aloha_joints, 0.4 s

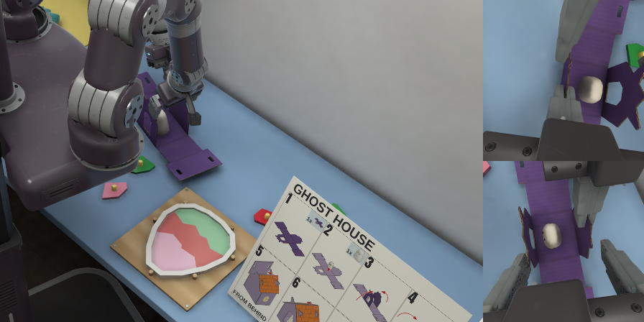R joints -30 21 76 68 -73 -19 15, 361 67 118, 13 43 -89, 99 -2 14, 94. L joints 7 59 20 98 76 30 -173, 403 123 93, -2 -49 -87, -100 3 0, 2. Torso joints 855. Base. Camera -377 -1076 1419, 44 52 -74, 82 -56 10
[0.125, 1.027, 0.356, 1.704, 1.320, 0.526, -3.027, 0.02, -0.531, 0.375, 1.330, 1.179, -1.273, -0.328, 0.259, 1.00, 0.855, 0.000, 0.000, 0.000]

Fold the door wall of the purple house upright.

[0.124, 1.027, 0.356, 1.704, 1.319, 0.525, -3.026, 0.00, -0.397, 0.630, 1.233, 1.101, -1.389, -0.515, 0.277, 1.00, 0.855, 0.000, 0.000, 0.000]
